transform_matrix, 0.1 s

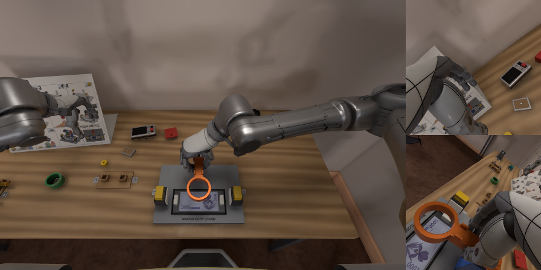R 415 21 150, -6 -1 -100, -11 99 -1, 23, tips 14 24 134, 25 64 135, 8 62 135, -11 47 60. L 542 391 213, 0 0 -100, -100 1 0, 73, tips 11 -7 134, 25 -96 136, 7 -95 135, -11 -43 71. Base. Head 0 52. Camera 130 2 679, 62 0 -79, 0 -100 0
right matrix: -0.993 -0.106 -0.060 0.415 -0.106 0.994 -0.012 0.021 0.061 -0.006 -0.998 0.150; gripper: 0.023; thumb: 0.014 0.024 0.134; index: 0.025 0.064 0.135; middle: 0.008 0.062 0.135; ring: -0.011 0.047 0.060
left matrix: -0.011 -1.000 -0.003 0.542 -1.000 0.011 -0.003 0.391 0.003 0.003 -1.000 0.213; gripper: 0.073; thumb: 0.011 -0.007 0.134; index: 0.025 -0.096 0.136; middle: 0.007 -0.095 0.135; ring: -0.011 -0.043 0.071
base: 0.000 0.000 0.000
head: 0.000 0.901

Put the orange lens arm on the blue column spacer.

right matrix: -0.992 -0.108 -0.061 0.415 -0.107 0.994 -0.011 0.022 0.062 -0.005 -0.998 0.145; gripper: 0.008; thumb: 0.012 0.053 0.126; index: 0.023 0.052 0.130; middle: 0.006 0.048 0.128
left thumb: 0.012 -0.007 0.134; ring: -0.011 -0.043 0.072
